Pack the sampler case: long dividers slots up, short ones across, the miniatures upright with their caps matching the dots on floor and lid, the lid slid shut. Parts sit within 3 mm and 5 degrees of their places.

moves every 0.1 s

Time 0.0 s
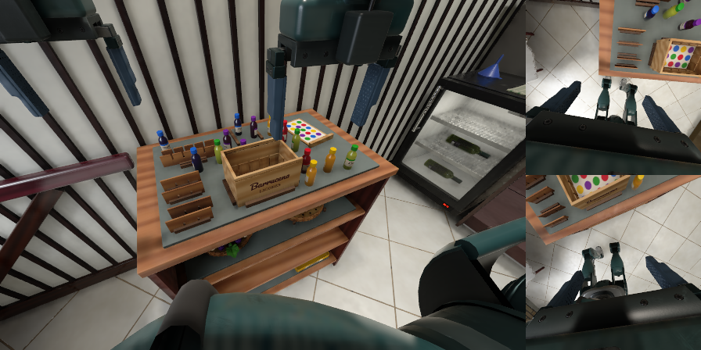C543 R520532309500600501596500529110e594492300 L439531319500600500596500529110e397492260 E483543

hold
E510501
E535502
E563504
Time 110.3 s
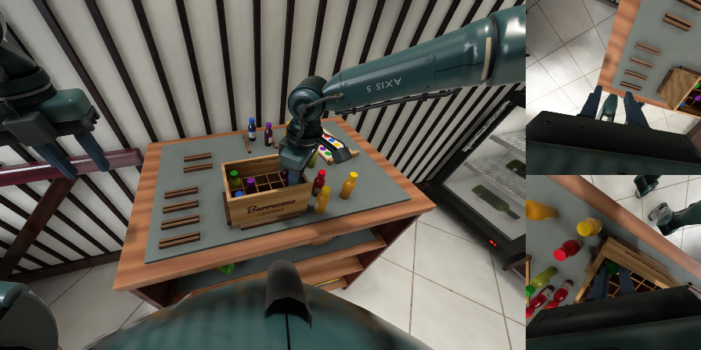C545 R521589334500600502449502414021e580504297 L425560313500600499594500534040e372525265 E505545

hold
hold
hold
hold
R500489501
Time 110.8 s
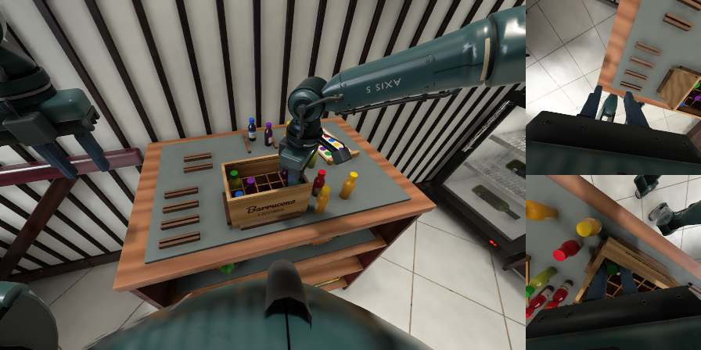C545 R521589334500600502449502414023e580504297 L425560313500600499594500534040e372525265 E505545

R501476501500499500500
R504462500500497500500
R508457498500493500500e510482486
R514469497500488500500e514488487
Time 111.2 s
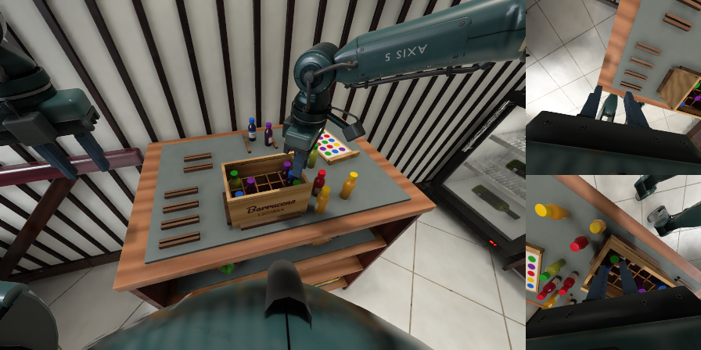C545 R523575334500600502454502411023e583498292 L425560313500600499594500534040e372525265 E505545

R520486496499484500517e519497490
R522496496499482500500
R522499495500482500500
R521500495500483500500
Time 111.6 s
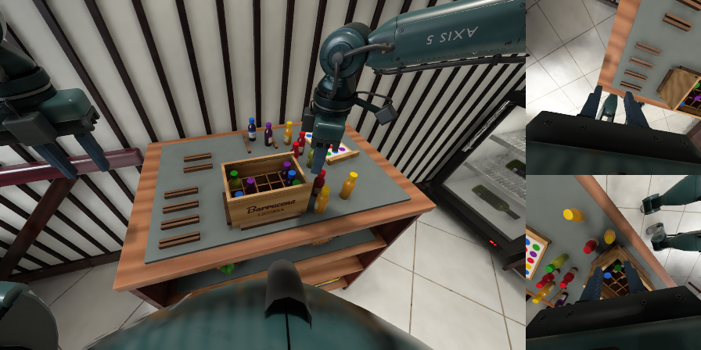C545 R532571331500600501478501402040e592498288 L425560313500600499594500534040e372525265 E505545

R520502496500484499500
R516511497499487499500
R512519498499490500500
R507522499500495500500
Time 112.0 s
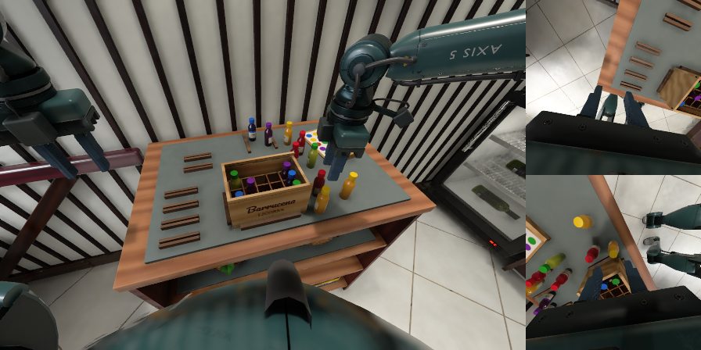C545 R539575330500600501498501400040e598501287 L425560313500600499594500534040e372525265 E505545

R503522499500498500500
R500517500
R500511500
R500505500
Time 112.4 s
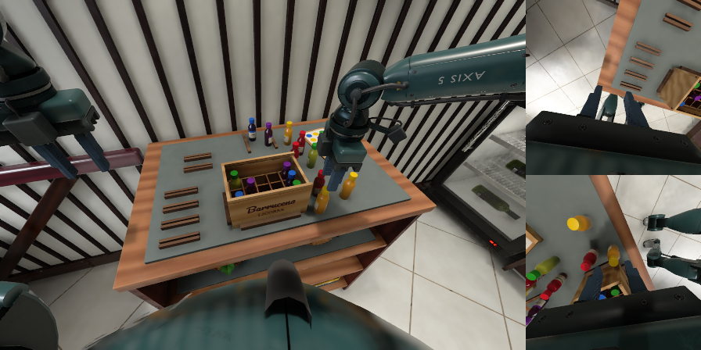C545 R540583330500600501500501400040e599505288 L425560313500600499594500534040e372525265 E505545

hold
hold
R500509500500500500489
R501518500
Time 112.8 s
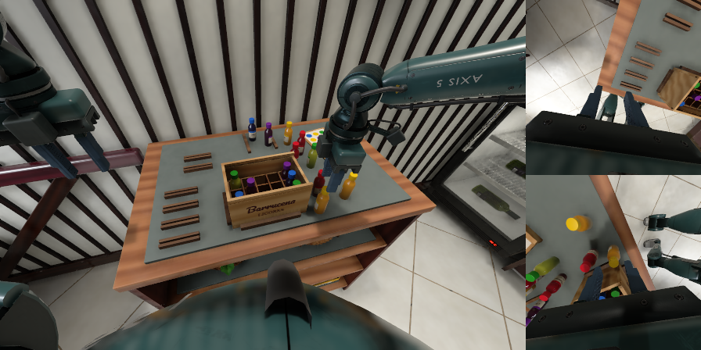C545 R540584330500600501500501400038e599506289 L425560313500600500594500534040e372525265 E505545

R501520500e497505504
R500516500
R499510500
hold
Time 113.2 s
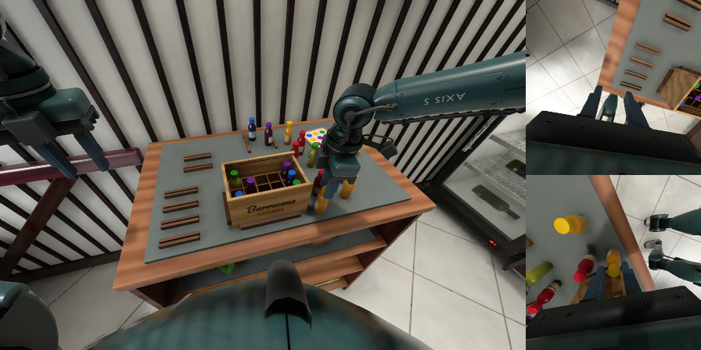C545 R540591330500600501500501400029e598508290 L425560313500600499594500534040e372525265 E505545

R500500500
R500499500500500500471
hold
R500500500
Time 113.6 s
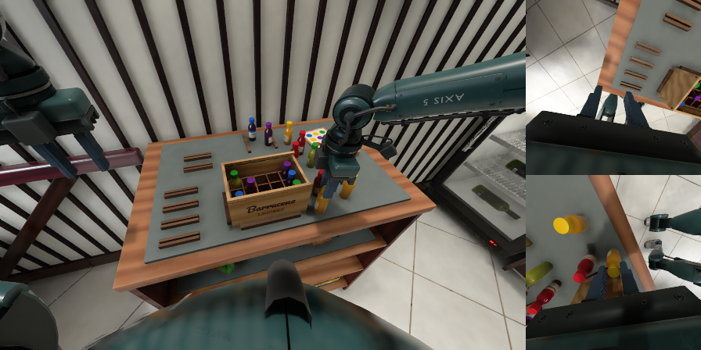C545 R540591330500600501500501400020e598508290 L425560313500600500594500534040e372525265 E505545

hold
hold
hold
R500498500
R500489500
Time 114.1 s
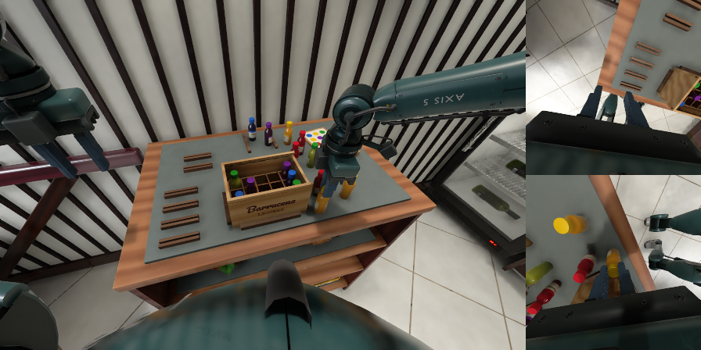C545 R540591330500600501500501400018e598507290 L425560313500600499594500534040e372525265 E505545

R500477500
R500462500
R499451501
R498447501
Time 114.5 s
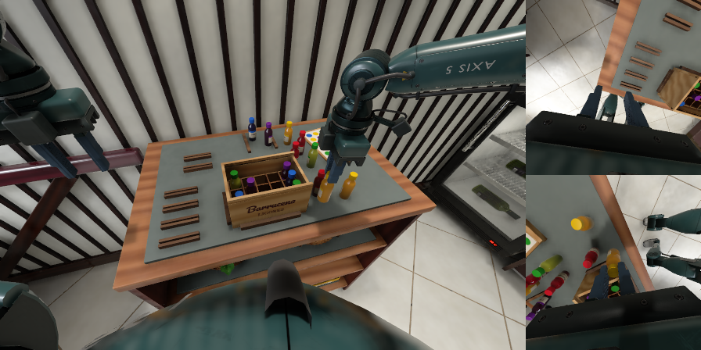C545 R540576330500600501500501400018e599502286 L425560313500600499594500534040e372525265 E505545

R495449501e494479490
R483459501500498500500
R469472502500495500500
R457486503500494499500
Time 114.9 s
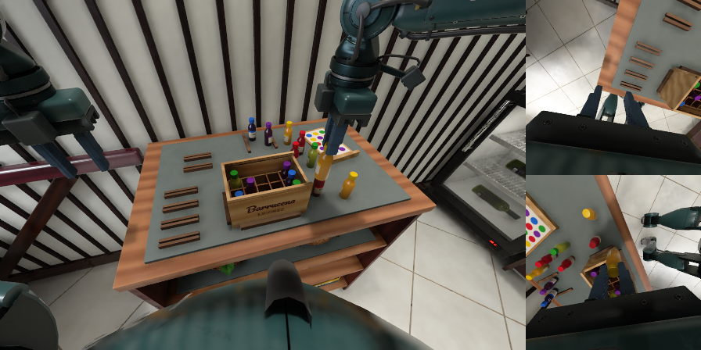C545 R533558331500600501504501400018e593495285 L425560313500600499594500534040e372525265 E505545

R450496503500493500500
R447500502500493501500e457498517
R447500502500493501500
R448500503501493500500
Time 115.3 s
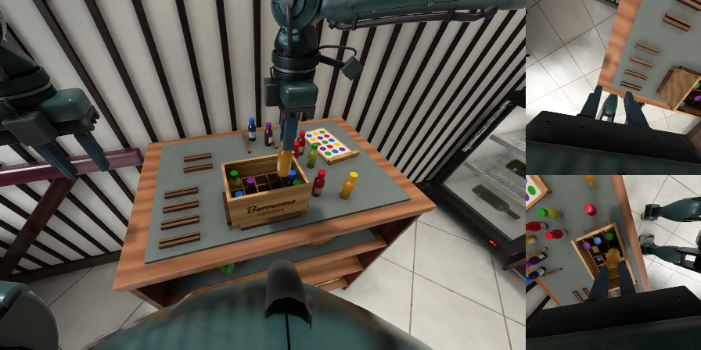C545 R510557331500600500514500401018e574494293 L425560313500600500594500534040e372525265 E505545

R452501503501493500500
R458501502500494501500
R465502501500495501500
R472504501500496500500
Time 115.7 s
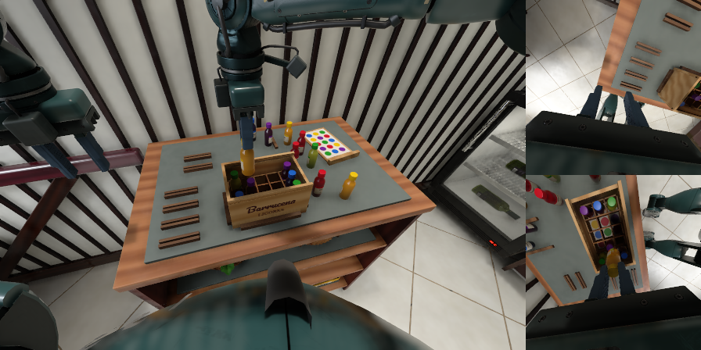C545 R491557332500600500523500403018e558497297 L425560313500600499594500534040e372525265 E505545

R478506501500497500500
R487508501
R495508501
R499505501
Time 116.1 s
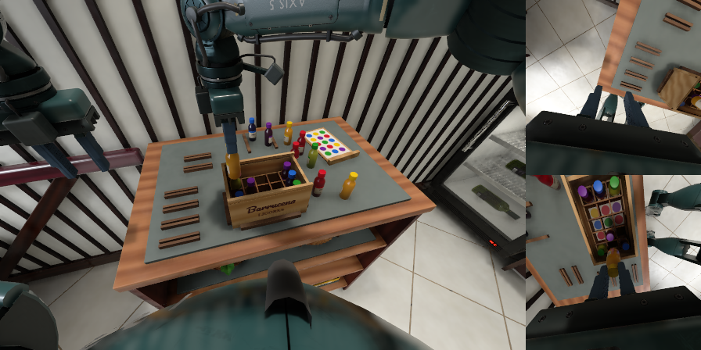C545 R485560333500600500526500403018e552500298 L425560313500600499594500534040e372525265 E505545

hold
hold
hold
R502509500e502500500
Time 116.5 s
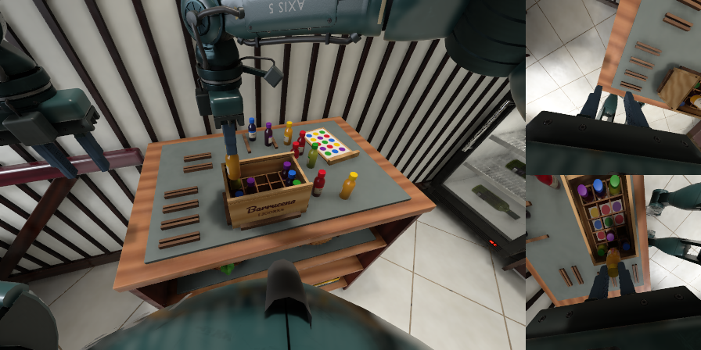C545 R485561333500600500526500403018e552500298 L425560313500600499594500534040e372525265 E505545

R502520499500500501500e503503502
R501529499
R501534500
R500531500500501500500
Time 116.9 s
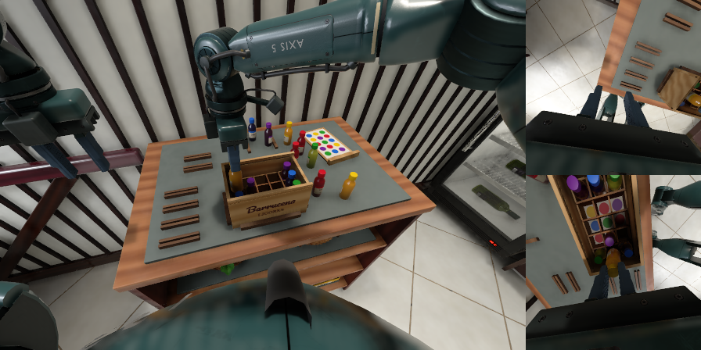C545 R486574333499600500526500403018e553504300 L425560313500600499594500534040e372525265 E505545

R500525500
R500525499
R500528499
R500524500
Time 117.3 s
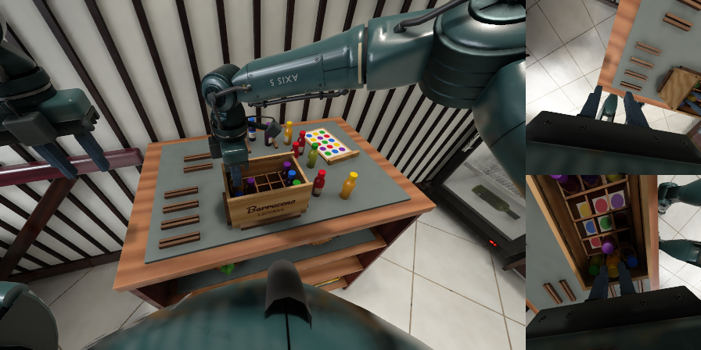C545 R485586332499600500525500403018e552509302 L425560313500600499594500534040e372525265 E505545

R500517500
R500510500
R500504500500500500510
R500501500500500500506
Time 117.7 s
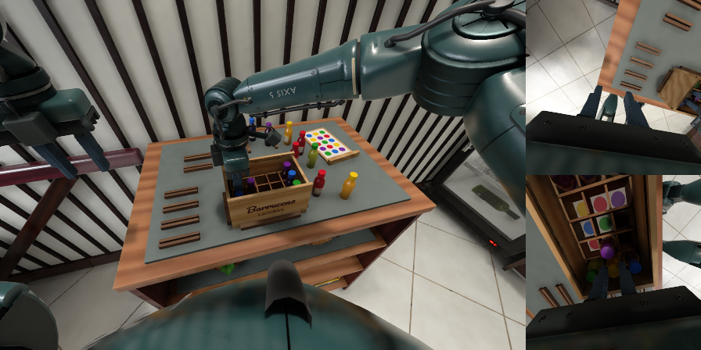C545 R485590333499600500525500403024e551512303 L425560313500600499594500534040e372525265 E505545

hold
hold
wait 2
R500490500
R502479502
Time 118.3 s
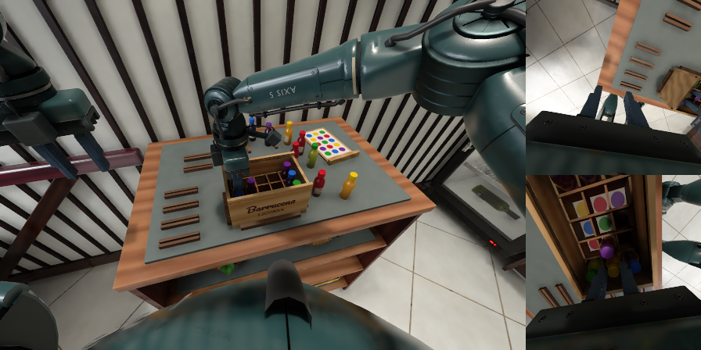C545 R485588333499600500525500403024e552511303 L425560313500600499594500534040e372525265 E505545

R511474509
R521475516
R531484524
R538493528500500500516
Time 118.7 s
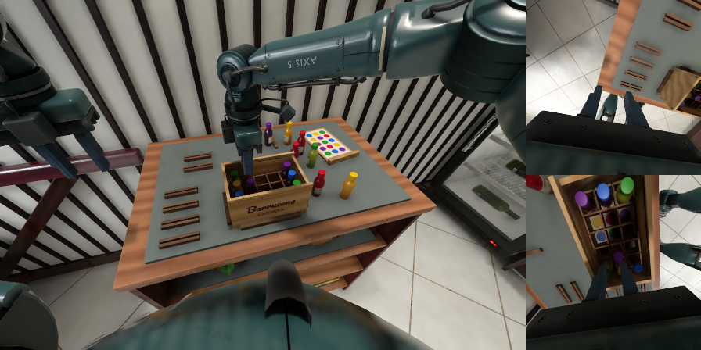C545 R494578339499600500525501403024e558508302 L425560313500600500594500534040e372525265 E505545

R541499530e522502500
R541500531
R540500531
R541501530500499499500
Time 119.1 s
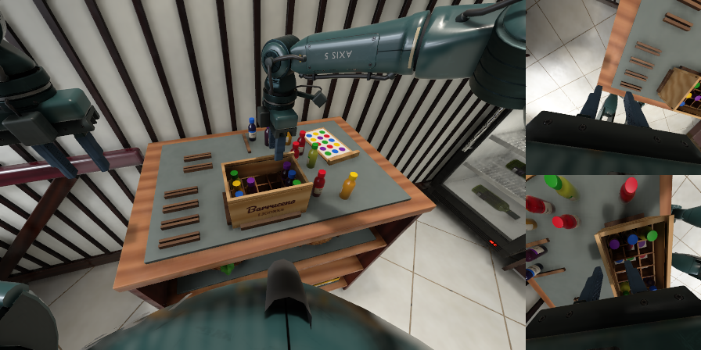C545 R512578352499600500525501403040e567510302 L425560313500600499594500534040e372525265 E505545

R541501530
R539500530
R537500528
R534501525
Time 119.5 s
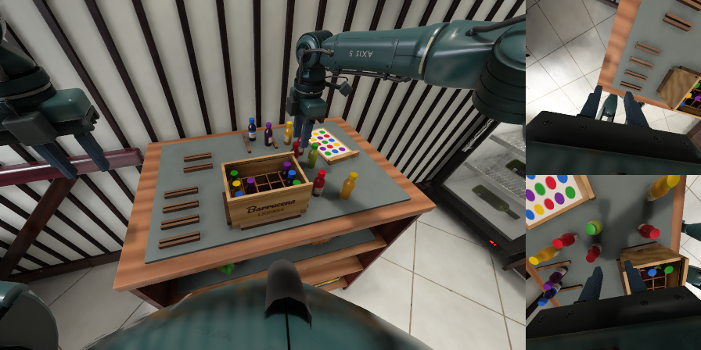C545 R529578365499600500526500403040e572515303 L425560313500600500594500534040e372525265 E505545

R530502522
R526503519501500499500
R519506515
R513509511
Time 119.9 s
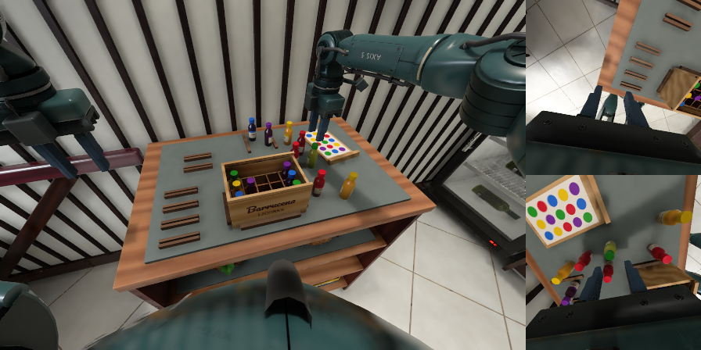C545 R540579373500600501526501403040e571520305 L425560313500600500594500534040e372525265 E505545

R506510505
R502508502
R500505500
hold
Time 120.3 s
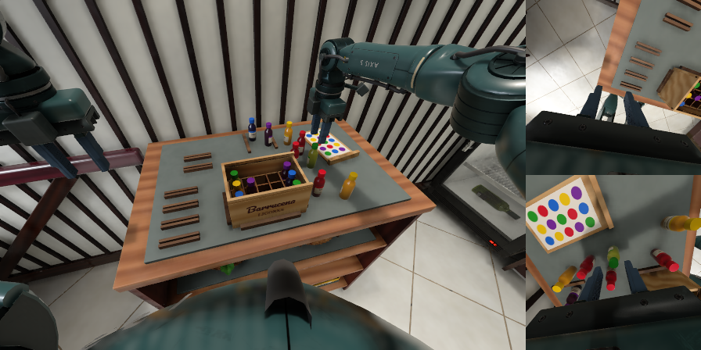C545 R542583375500600501526501403040e571522305 L425560313500600499594500534040e372525265 E505545

hold
hold
R499508500500500500489
R499517500
